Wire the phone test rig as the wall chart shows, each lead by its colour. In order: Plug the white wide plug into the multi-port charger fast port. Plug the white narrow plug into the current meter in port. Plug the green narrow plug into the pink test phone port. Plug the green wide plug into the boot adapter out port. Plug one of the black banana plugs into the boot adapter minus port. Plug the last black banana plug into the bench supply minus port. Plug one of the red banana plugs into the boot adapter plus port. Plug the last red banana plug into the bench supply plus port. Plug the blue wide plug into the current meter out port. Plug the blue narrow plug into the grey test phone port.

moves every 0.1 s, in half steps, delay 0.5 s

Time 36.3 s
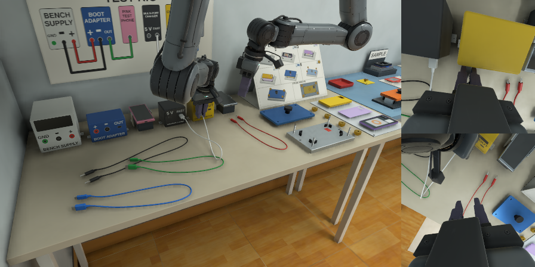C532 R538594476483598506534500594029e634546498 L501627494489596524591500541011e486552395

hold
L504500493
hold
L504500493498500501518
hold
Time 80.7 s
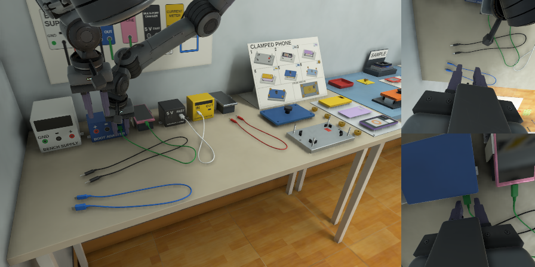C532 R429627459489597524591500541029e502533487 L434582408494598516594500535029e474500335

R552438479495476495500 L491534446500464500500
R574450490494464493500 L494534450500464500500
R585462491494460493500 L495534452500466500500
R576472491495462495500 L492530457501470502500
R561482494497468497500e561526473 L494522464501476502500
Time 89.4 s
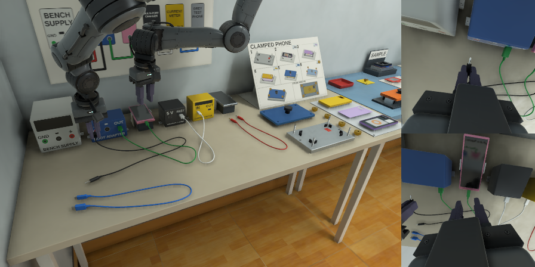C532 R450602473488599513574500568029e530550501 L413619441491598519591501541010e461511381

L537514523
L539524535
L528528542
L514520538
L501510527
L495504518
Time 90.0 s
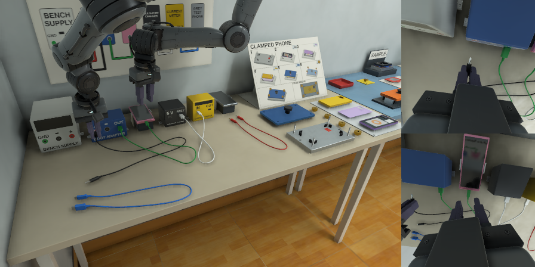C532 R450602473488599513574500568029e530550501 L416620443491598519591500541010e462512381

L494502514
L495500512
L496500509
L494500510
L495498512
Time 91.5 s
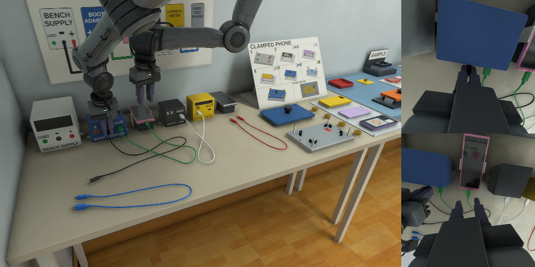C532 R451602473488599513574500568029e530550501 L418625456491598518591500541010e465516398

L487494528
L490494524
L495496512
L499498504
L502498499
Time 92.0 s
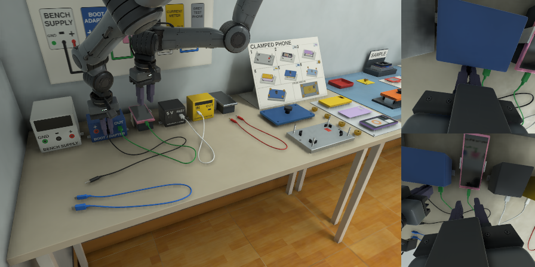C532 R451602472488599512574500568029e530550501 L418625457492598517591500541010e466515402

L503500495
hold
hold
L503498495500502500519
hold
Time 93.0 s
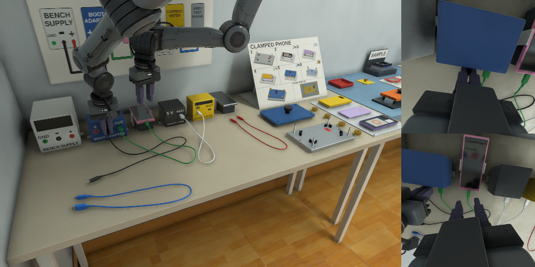C532 R450602473488599513574500568029e530550501 L418625458490598519591501541010e465516398

R508500500 L501480496
R518500499 L503456489
R527500499 L512434474501498502500e471468423
R529500500 L523428456500494500500
R529502498 L544446432498482499500
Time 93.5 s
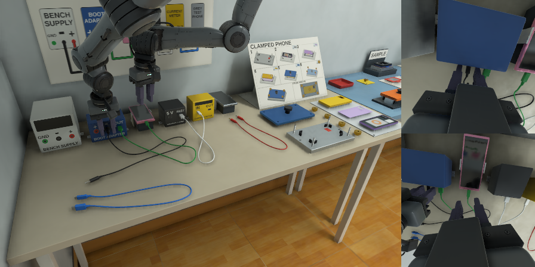C532 R450602473488599513574500568029e530550501 L418625457491598519591500541029e465516397

R531502500 L560470417497472497500
R533500499 L569486411499470496500
R531500500500502500500e534508503 L568492409499468496500
R529500500 L566492409499468496500e532494406
R529502500 L567492411499468496500e536490411
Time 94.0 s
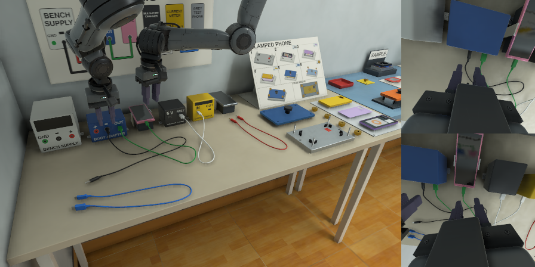C532 R458602473488598512574500568029e537552500 L425608445489598517587501550029e460509375

R529502500 L568494409497468497500e541490414
R529500500 L566494409498468499500e546488417
R531500500 L566494409499468498500e552484417
R529500500 L566496409499468498500e555480421
R529500500 L566496409500468500500e560474423
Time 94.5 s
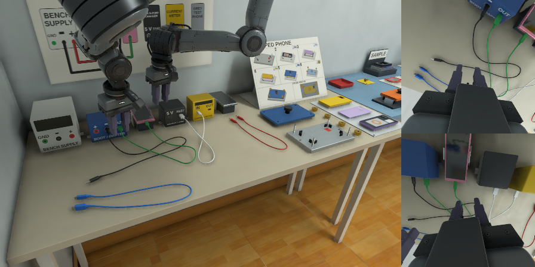C532 R466602473488599512574500567029e546554500 L444605420487598512567500574029e469508347

R531500500 L567496411500468500500e565468426
R531500500 L568496409499468498500e566462432
R529500500 L568496409500468500500e571454435
R529502500500502500500 L566496409501468502500
R529502500 L565496414500468500500
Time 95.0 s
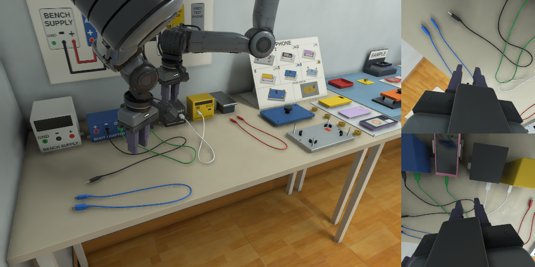C532 R475602473488599512574500567029e554555499 L463604394485599507541500591029e484503324

R525500501 L553496429500474500500
R516498500 L538496448501482502500
R506500500 L519498472
L504500493500498500500
hold
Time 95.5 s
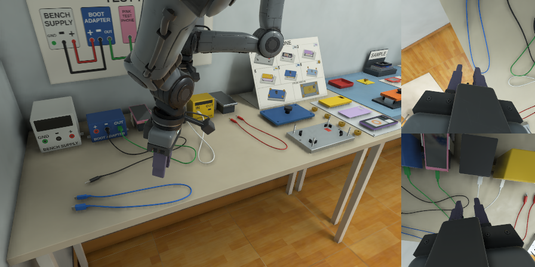C532 R482602473488599512575501567029e562555501 L481603372483599502514500599029e504490307

hold
R502500499 B500500499
B499501492
B499501480
B498501465
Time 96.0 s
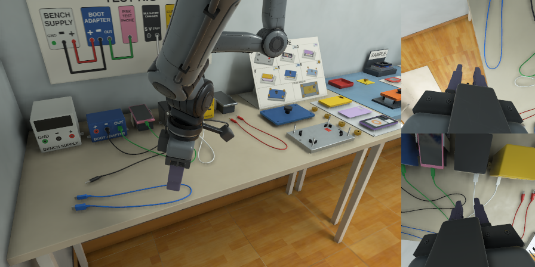C532 R485602473488599513575500567029e564555501 L486602365482598501505500600029e510485303

B497502452
B497503442
B497503435
B496503430
B496504429
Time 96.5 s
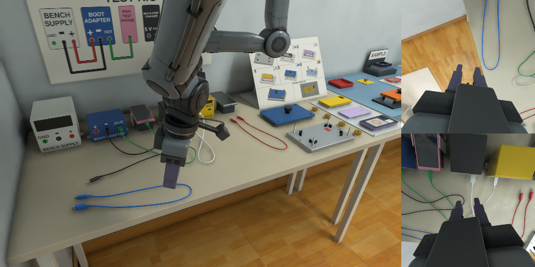C532 R488602478489599513580501560029e568555500 L480602370482598502513500599029e502485306

B496504432
B497503438
B497502446
B498502456
B499501469
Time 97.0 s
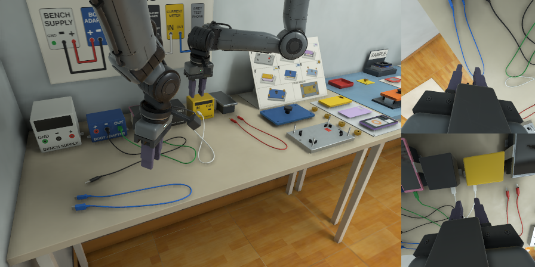C532 R500602491493599515592500540029e584555493 L467602388484598506536500593029e471485322

B499501484
hold
hold
hold
hold
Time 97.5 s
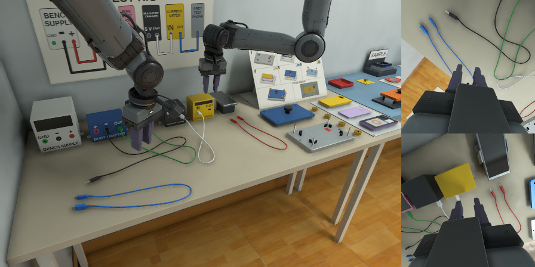C532 R511602500496599516598501522029e594555486 L459602404485598509553500585029e451485339

hold
hold
L487502499495492512500
L475506499490484525500
L466508499489476534500
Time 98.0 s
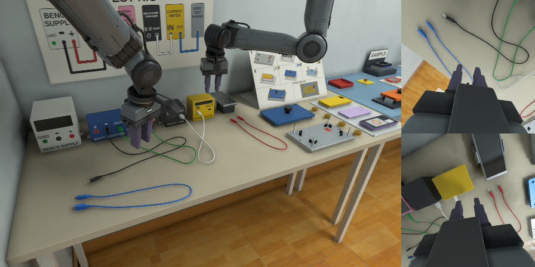C532 R512602500496599517598500521029e595555485 L459602405485598509554500584029e450485340

L460508497488470539500
L455508496490468540500
L452510499495466541500
L448514498502462537500
L446516498508460531500
L444520499514458521500
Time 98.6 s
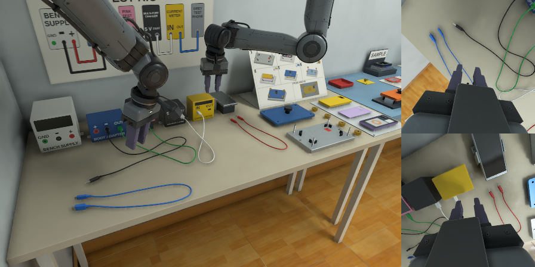C532 R512602500496599517598500521029e595555485 L453603404465594499540516591029e448494345

L447526502520456511500
L454528504525458499500e533532485
L458526505526462489500e535530482
L460526505526464480500e536532486
L468530503526466474500e539536491
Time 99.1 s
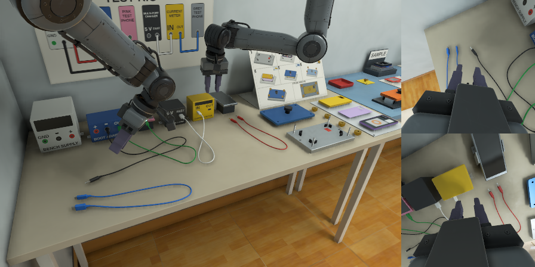C532 R512602500496599517598500521029e595555485 L439607404440578482498522598029e450507351

L472532504525466470500e539542500
L476534504523466469500e537550515
L483534505517474472500e531548523
L489532505511484480500e525540524
L494522502507490488500e519528518
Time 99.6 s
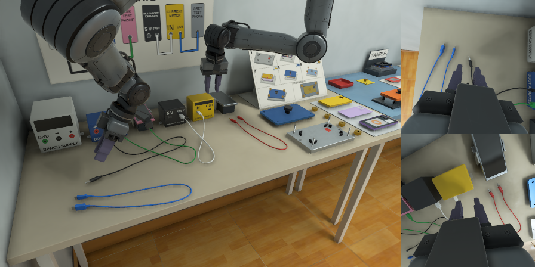C532 R512602500496599517598500521029e595555485 L427615405455587479461502592029e461517347

L498510501e512516507
Le507506502
hold
hold
hold
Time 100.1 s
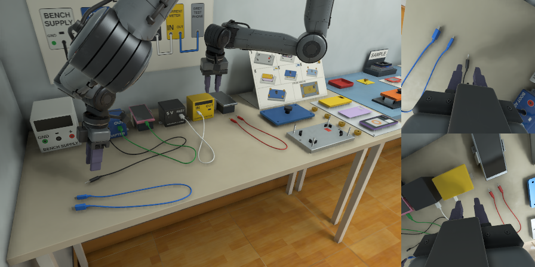C532 R512602500496599517598500521029e595555485 L422625406483598488439500579029e469528352

L499514498
L499530498500496500500
L500538500
L500538500500498500500
L499528498
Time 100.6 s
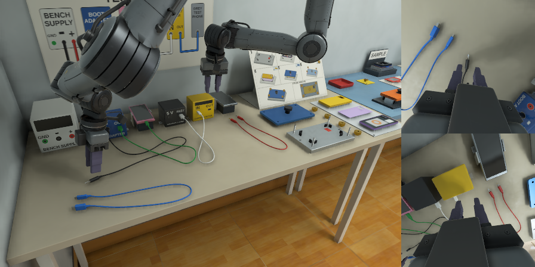C532 R512602500496599517598500521029e595554485 L422625406484598488439500579029e470529352

L500516500501498502500
hold
L500502500
hold
L500500500500500500471
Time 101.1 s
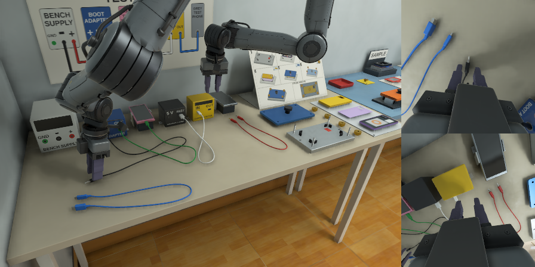C532 R512602500496599517598500521029e595554485 L422634405484598487437500578029e471532355

hold
hold
hold
hold
hold
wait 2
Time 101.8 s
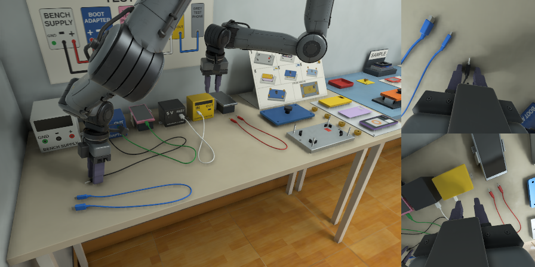C532 R512602500496599517598500521029e595554485 L422635405483598487437499577022e471532355

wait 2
L495470505500510500500
L492440510502522499500
L486440516502536501500
L483454521502548501500
L483464528502552501500e470466488
L481472528502554501500
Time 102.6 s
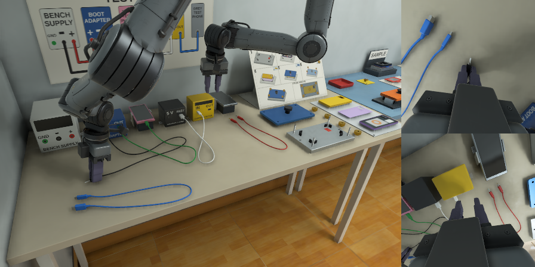C532 R512602500496599517598500521029e595554485 L422632406483598488439499580010e470531354

L480478526502554501500
L482484526501552502500
L481486528499552502500
L483488528499552502500
L483490528499552502500
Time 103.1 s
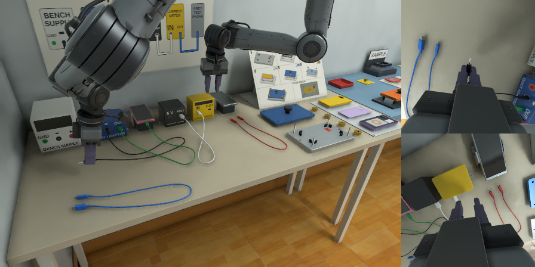C532 R512602500496599517598500521029e595555485 L418620411479598497474497597010e464522350

L481494528498554501500
L481496530498554501500
L481498530498552501500
L483500530496552501500
L484502531496552501500
